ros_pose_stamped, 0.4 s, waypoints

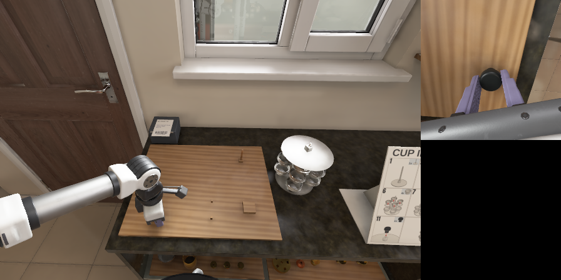R 576 57 39, 0 1 -100, -100 -3 0, 32. Base. Head -15 43. Camera 250 -22 640, 71 -19 -68, -26 -97 0
pose: {position: {x: 0.5758, y: 0.0570, z: 0.0391}, orientation: {x: -0.718, y: 0.696, z: 0.001, w: 0.004}}
gripper: {position: 0.0323}
base: {forward: 0.0000, left: 0.0000, turn_left: 0.000}
head: {pan: -0.263, tilt: 0.749}

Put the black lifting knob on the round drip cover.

pose: {position: {x: 0.5763, y: 0.0509, z: 0.0688}, orientation: {x: -0.727, y: 0.686, z: 0.001, w: 0.004}}
gripper: {position: 0.0004}
base: {forward: -0.0001, left: -0.0001, turn_left: 0.000}
